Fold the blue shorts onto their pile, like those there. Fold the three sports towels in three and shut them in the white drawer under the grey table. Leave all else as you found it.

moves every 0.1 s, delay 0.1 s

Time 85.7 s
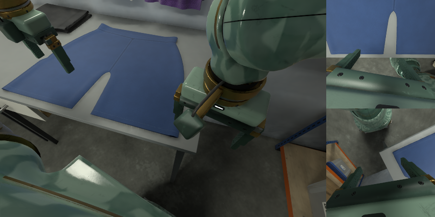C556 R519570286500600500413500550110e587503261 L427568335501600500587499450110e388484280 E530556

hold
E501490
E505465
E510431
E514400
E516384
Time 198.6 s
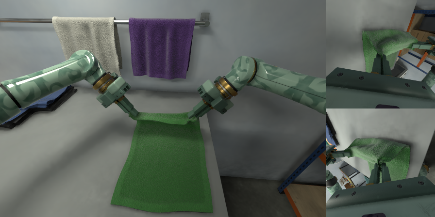C538 R522586348434575493575566504008e594541289 L476586353563575481573434481003e404547301 E505538

R499514484495500501500 L498514485495500500500
R498515485495499501500 L498514485495500500500
R499514486495499501500 L499514485495500501500
R499514486495500500500 L499513486495500501500
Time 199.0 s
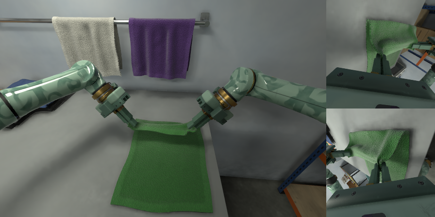C538 R521592342434574488574567499008e597544288 L475592346563574475573433486003e401550299 E505538

R499513486496500500500 L499513486495500500500
R499508491497500500500 L499508491
R500503496 L499503496
hold
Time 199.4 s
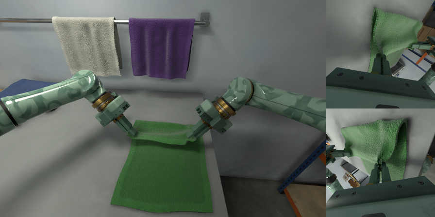C538 R520597337433573484574567496008e598547287 L475597342562572470573433490003e399553298 E505538

hold
R500499497 L499500497
R500500494 L499500494
R499500492 L499500492
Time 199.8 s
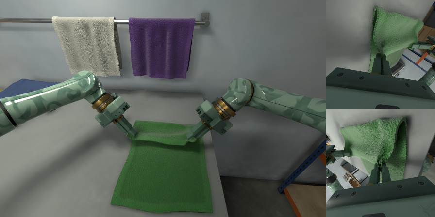C538 R520597336433573483574567495008e598547286 L475598341562572470573433490003e399553297 E505538

R500500492e505497498 L500500493
R500500495 L500500495
hold
hold
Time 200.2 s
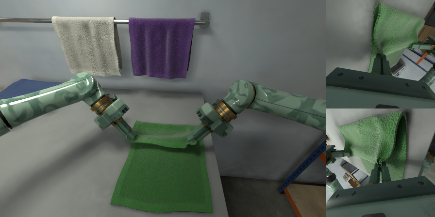C538 R520598334433573483574567495008e600546285 L475598338562572470573433490003e397553296 E505538

hold
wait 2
R500499499500500500528 L499499500500500500532
R501499499
L499499500
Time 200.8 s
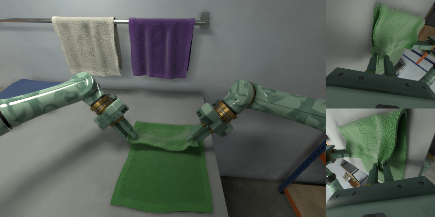C538 R520598334433573483574567495030e600546285 L474598338562572470573433490034e397553296 E505538

R502499499 L498499499
R506497499 L494497500
R510496498 L490496500
R513495498 L487495500
